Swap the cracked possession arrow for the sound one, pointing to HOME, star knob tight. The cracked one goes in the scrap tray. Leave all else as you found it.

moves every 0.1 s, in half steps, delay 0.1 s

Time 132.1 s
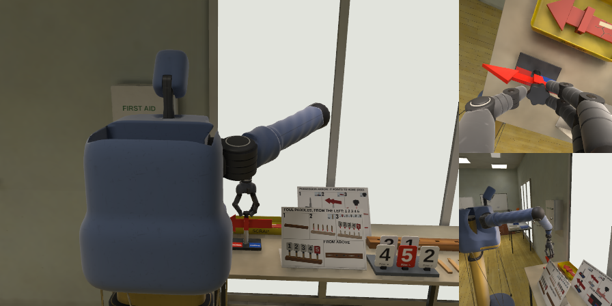C515 R522710735500600500597500524031t500474677i515527679m485527679e595568676

R496498499500542500500t500507496i500495497m500493496
R496498499500578500500t500511496i500492497m500490497
R497498499500594500500t500509497
R497496499500596500500t500510497i500490498m500488497e506522498
R497496499500596500500
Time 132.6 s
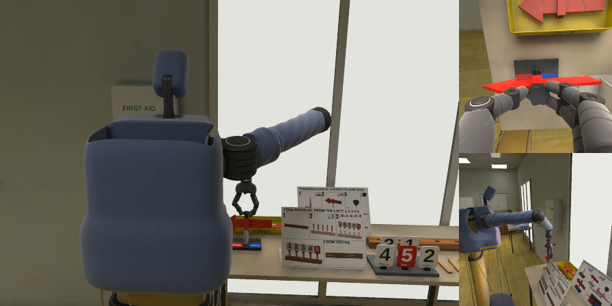C515 R522710735500600500597500475030t500475675i515527677m485528678e596572675

R497496499500596500500i500491498
R497496497500596500500
R497496497500596500500e507524496
R497496497500594500500e500510500
R497498497500590500500e502506499
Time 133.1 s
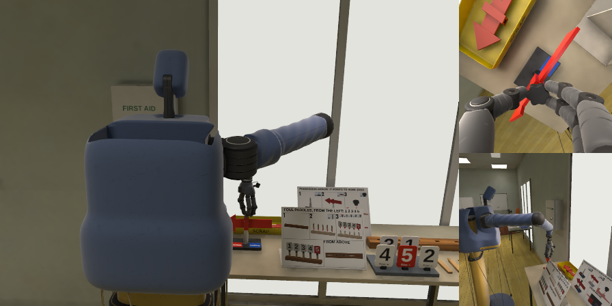C515 R523710736500600500530500405029t500475675i515526678m485527678e599578674

R497498497500588500500
R497498497498592501500
R497496497498594501500e505522496
R496496495500596500500
R494498495500596500500
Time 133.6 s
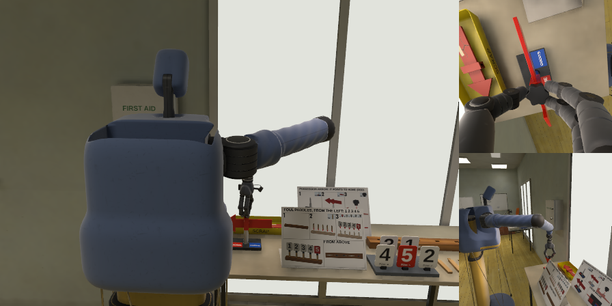C515 R524710735500600499446499416029t500474675i515525677m485526678e601583672

R494496495500596500500
R496498495500596500500
R495498497500594500500
R494496495500594500500e503512497
R494498495501596502500
